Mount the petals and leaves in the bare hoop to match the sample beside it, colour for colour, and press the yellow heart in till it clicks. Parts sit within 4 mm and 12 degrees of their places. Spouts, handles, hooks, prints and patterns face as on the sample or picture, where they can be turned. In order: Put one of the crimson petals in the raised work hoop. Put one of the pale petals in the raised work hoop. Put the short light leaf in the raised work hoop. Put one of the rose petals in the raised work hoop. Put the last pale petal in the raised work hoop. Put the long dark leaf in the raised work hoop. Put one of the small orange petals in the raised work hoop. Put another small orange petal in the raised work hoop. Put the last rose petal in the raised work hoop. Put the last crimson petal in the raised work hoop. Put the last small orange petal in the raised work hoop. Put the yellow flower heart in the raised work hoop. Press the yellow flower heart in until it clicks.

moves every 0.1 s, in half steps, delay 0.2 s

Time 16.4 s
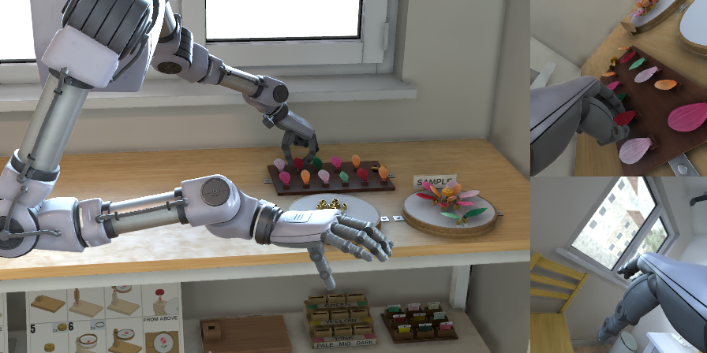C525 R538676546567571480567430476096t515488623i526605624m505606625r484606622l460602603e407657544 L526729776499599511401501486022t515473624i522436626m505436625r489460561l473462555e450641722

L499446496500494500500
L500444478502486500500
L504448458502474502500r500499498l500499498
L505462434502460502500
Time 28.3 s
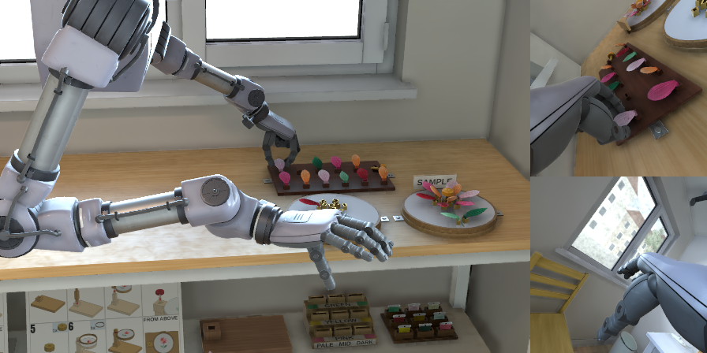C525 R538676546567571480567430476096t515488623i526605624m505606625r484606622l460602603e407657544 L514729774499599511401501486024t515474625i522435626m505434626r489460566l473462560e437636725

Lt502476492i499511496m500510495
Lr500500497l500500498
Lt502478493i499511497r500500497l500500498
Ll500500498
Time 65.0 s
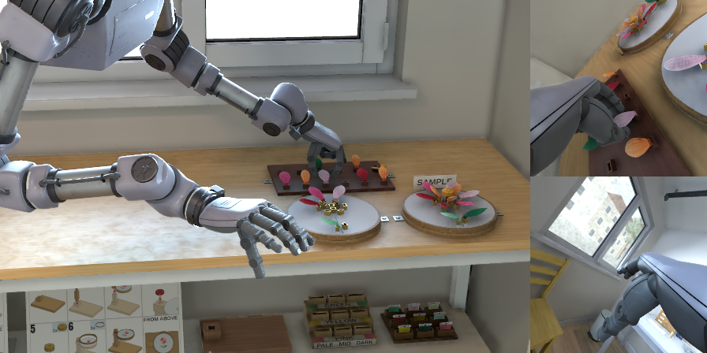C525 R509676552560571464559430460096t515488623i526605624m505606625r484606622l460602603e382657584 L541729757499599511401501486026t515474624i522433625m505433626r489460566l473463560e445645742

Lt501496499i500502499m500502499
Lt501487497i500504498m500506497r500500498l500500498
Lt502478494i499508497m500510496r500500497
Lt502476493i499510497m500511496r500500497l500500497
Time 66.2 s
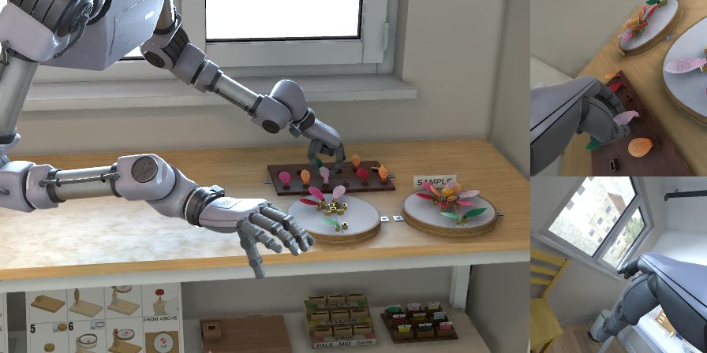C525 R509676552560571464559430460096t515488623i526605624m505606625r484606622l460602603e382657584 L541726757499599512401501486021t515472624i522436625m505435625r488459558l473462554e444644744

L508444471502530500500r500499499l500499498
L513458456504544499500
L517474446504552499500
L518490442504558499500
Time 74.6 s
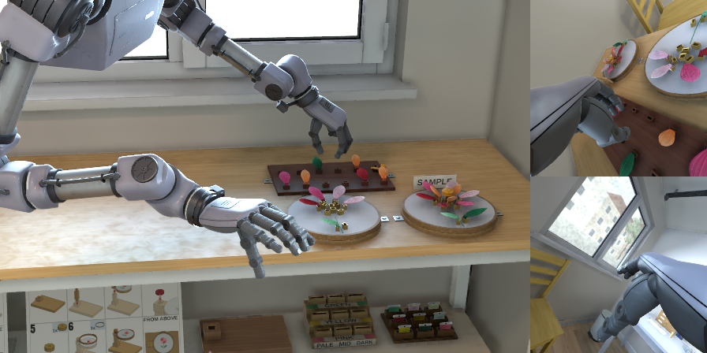C525 R509676552560571464559430460096t515488623i526605624m505606625r484606622l460602603e382657584 L543714759506598517405500532031t515476624i523430625m505430626r489460566l473462559e448626759

L482516570492450500500
L487524555492460500500
L491534537494472499500
L494538521498486500500
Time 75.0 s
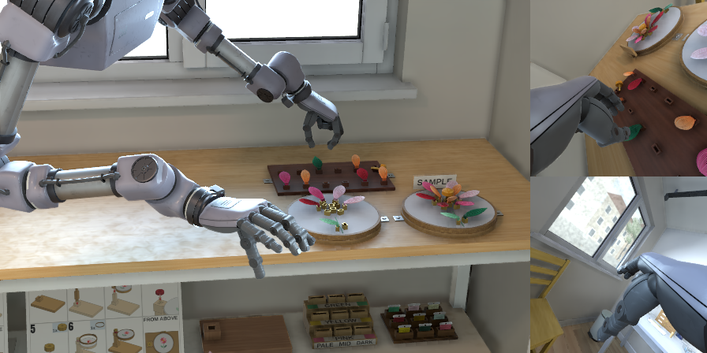C525 R509676552560571464559430460096t515488623i526605624m505606625r484606622l460602603e382657584 L539716774500599511400500495031t515476624i523430625m505430626r489460566l473462559e447624760

L496536507500494500500
L500524502
L502516500
hold
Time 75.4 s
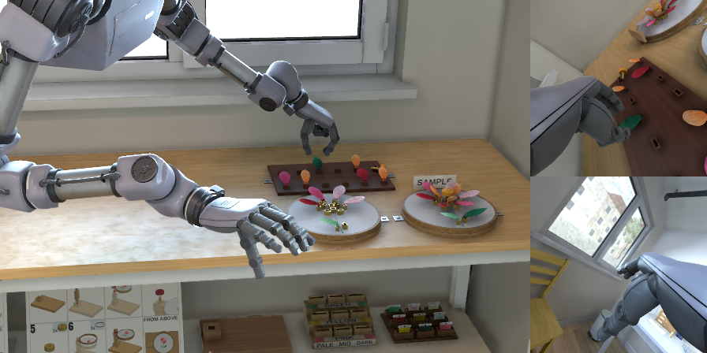C525 R509676552560571464559430460096t515488623i526605624m505606625r484606622l460602603e382657584 L538723777499600509401500486031t515476624i523430625m505430626r489460566l473462559e447631755

hold
L500500500
hold
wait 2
L500504500
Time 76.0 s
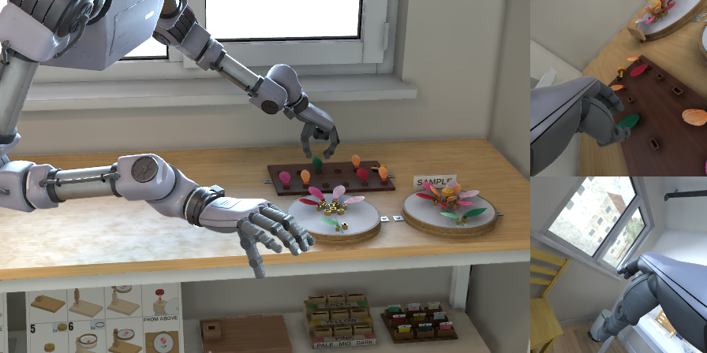C525 R509676552560571464559430460096t515488623i526605624m505606625r484606622l460602603e382657584 L538724777499600509401500486031t515476624i523430625m505430626r489460566l473462559e448634754

L498510500
L498514500
L500518500
L500518500500500498500
L500516500t500499500i500501500m500503499
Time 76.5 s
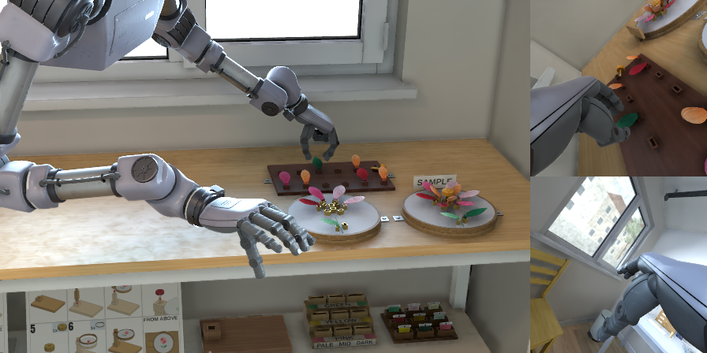C525 R509676552560571464559430460096t515488623i526605624m505606625r484606622l460602603e382657584 L538726778499600509401500486031t515476624i523430625m505430626r489460566l473462559e448635752

L500512500t500495500i500504500m500506499
Lm500505500
Lt500496500i500504500m500504500
Lt500501500i500504500m500502500
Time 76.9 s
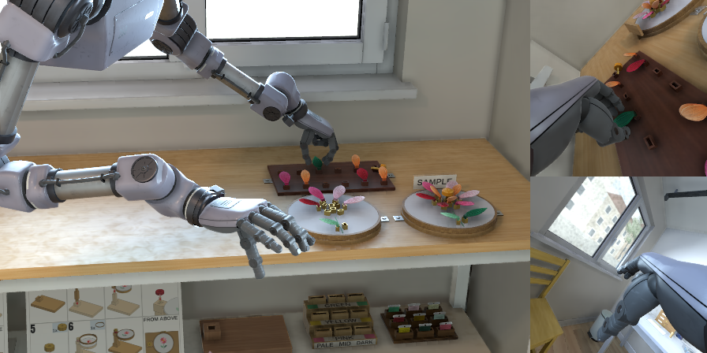C525 R509676552560571464559430460096t515488623i526605624m505606625r484606622l460602603e382657584 L538729777499600509401501486027t515475624i522432625m505433625r489460566l473462559e449638750

L500502500i500504500m500499500
Lt500496499i500501500m500502499
Lt501486497i500504499m500506498r500499498l500500498
Lt501483495i500507497m500508497r500500497
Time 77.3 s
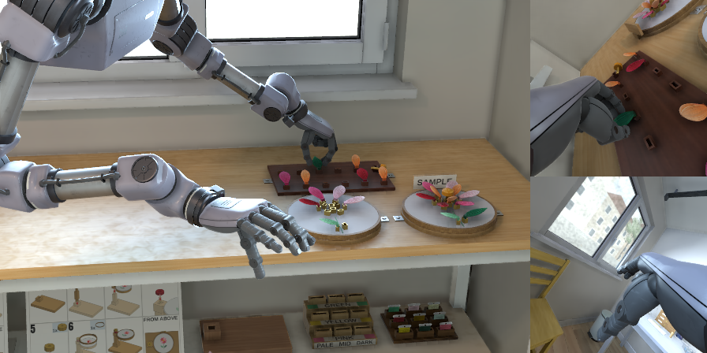C525 R509676552560571464559430460096t515488623i526605624m505606625r484606622l460602603e382657584 L538730778499600509401501486023t515474624i522436625m505436625r489460566l473462559e449638750

Lt501485496r500500497l500500497
Lt502485496i499508498m500508497r500500497
L500498500t502484496i499509498m500509497r500500497l500500498
L500488500r500500497l500500498
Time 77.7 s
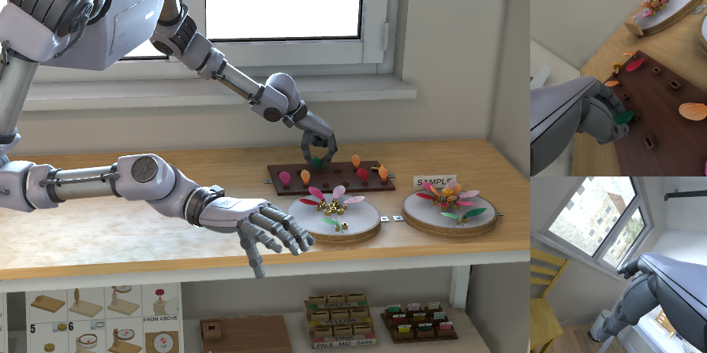C525 R509676552560571464559430460096t515488623i526605624m505606625r484606622l460602603e382657584 L538730778499600509401501486019t515471624i522436625m505436625r489460563l473462557e449638750

L500474500t502483495r500499497l500500498
L500454498r500499497l500499498
L502442490500504500500t502482494i499509497l500499498
L507438465502516500500t502481494i499510497m500510496r500499498l500499498
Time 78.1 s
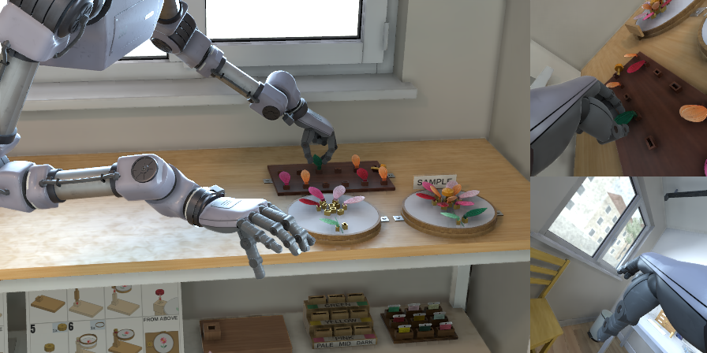C525 R509676552560571464559430460096t515488623i526605624m505606625r484606622l460602603e382657584 L538727778499600510401501486019t515471624i522436625m505437625r489460559l473462554e448636751

L511446437502528500500t503479493i499511497
L514462409502540500500i499511496m500511495r500499499l500499499
L516482397504546501500r500499499l500499499
L518494389504550501500t502479493l500499499
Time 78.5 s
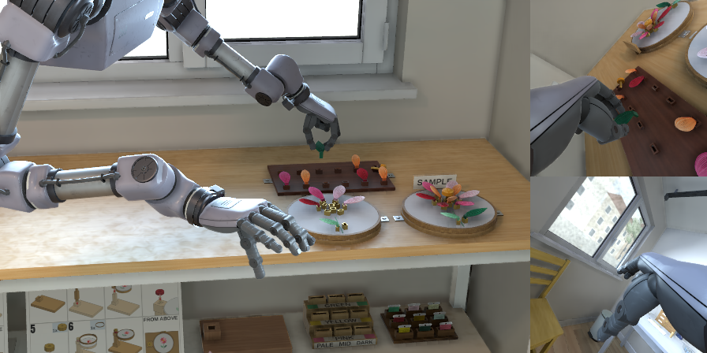C525 R509676552560571464559430460096t515488623i526605624m505606625r484606622l460602603e382657584 L539716771500599511400501496019t515471624i522436625m505437625r488458556l473461552e446625760

L519498385504552501500
L520498388504552499500
L521500386502552498500
L518500387502552498500
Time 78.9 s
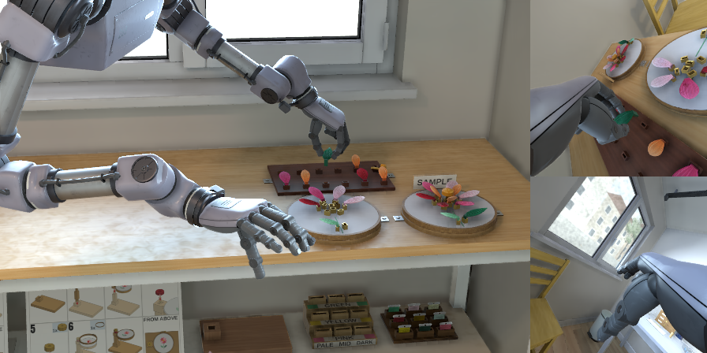C525 R509676552560571464559430460096t515488623i526605624m505606625r484606622l460602603e382657584 L543713749504599514404500529019t515471624i522437625m505437625r488457556l472460551e446628757

L518500387504552499500
L518500387504552499500
L519500385502552498500
L520498388503552496500
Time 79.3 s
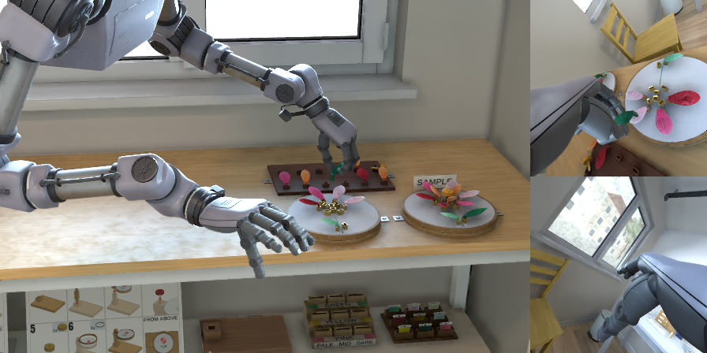C525 R509676552560571464559430460096t515488623i526605624m505606625r484606622l460602603e382657584 L547713726510598514421500562019t515471624i522437625m505437625r488457555l472460551e448640748

L520500390503552496500
L518502402503546496500
L515506415502540498500
L509518443500528498500
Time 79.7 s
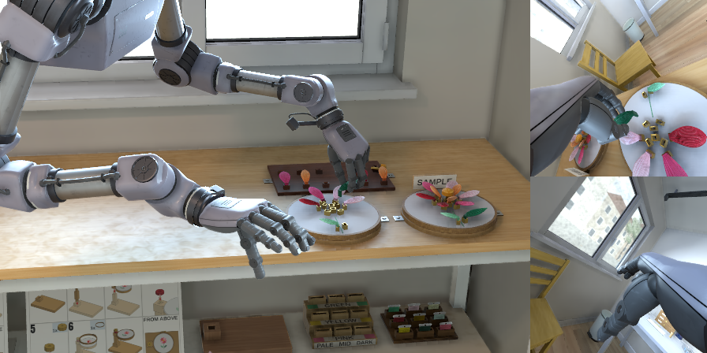C525 R509676552560571463559430460096t515488623i526605624m505606625r484606622l460602603e382657584 L551713703517598511449499586019t515471624i522437625m505437625r488457555l472460551e454653732

L505528466500516500500
L500534488
L501530496
L500522502
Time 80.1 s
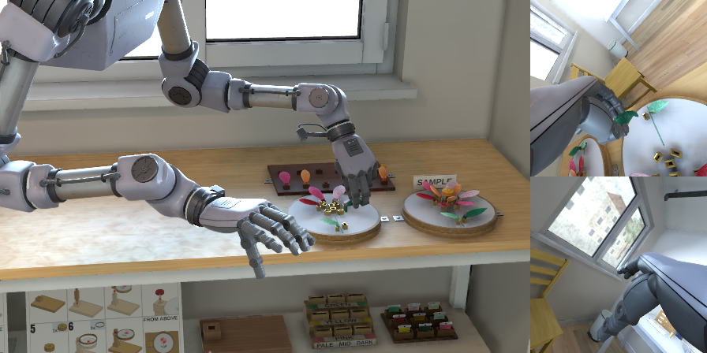C525 R509676552560571464559430460096t515488623i526605624m505606625r484606622l460602603e382657584 L553716690520598508468499595019t515471624i522437625m505437625r488457555l472460551e459659719

L500512502
L500506502
hold
hold
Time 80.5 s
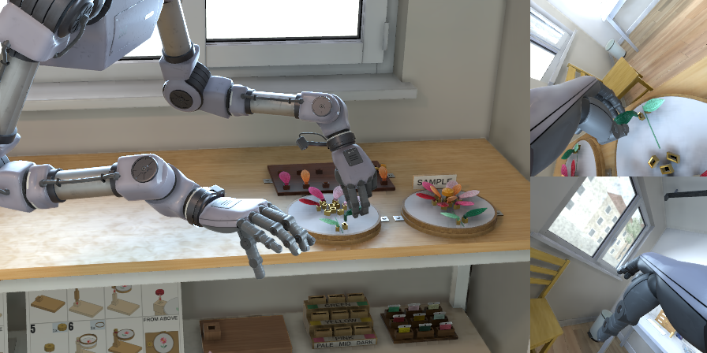C525 R509676552560571464559430460096t515488623i526605624m505606625r484606622l460602603e382657584 L553721689520598508469499595019t515471624i522437625m505437625r488457555l472460551e460660717

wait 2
L498502500501504496500
L498504500501508494500
L498506500
L500506500
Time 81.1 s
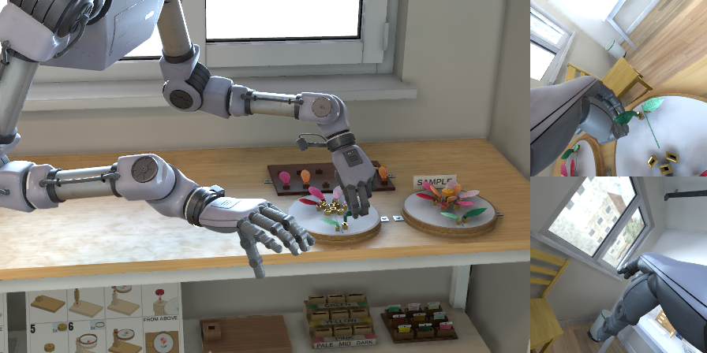C525 R509676552560571464559430460096t515488623i526605624m505606625r484606622l460602603e382657584 L553721689521597508469499595019t515471624i522437625m505437625r488457555l472460551e460660717

L502506500
hold
L502504500
L500504498502500498500
